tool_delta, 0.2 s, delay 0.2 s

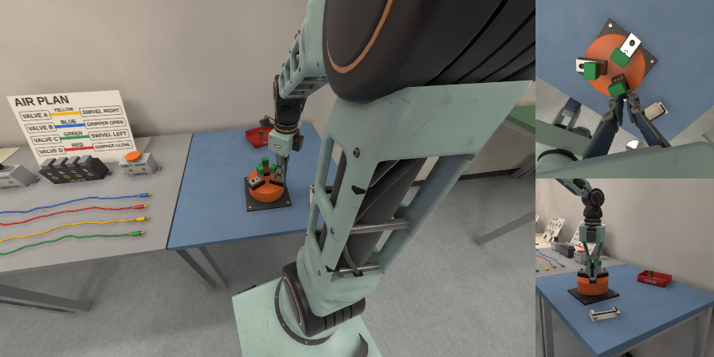R 49 447 429, 0 100 0, 48 0 87, 9. Base. Camera 1390, 0 74 68, 100 0 0

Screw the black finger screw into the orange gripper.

R500500499500500553515
